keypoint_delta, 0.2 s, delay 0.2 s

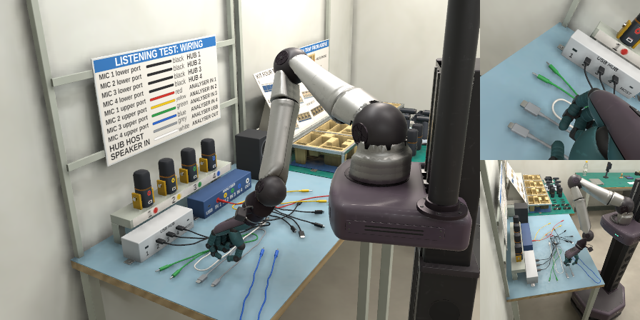R -70 691 1088, -9 98 -15, -88 0 48, 6, tips 18 32 107, 18 63 108, 7 44 75, -10 40 66, -22 39 59. Base. Camera 729, -2 35 94, 100 4 0

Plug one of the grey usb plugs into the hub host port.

R496506493504499498497499503t500500500i500499500m500500500r500500499l500500500 B500500500
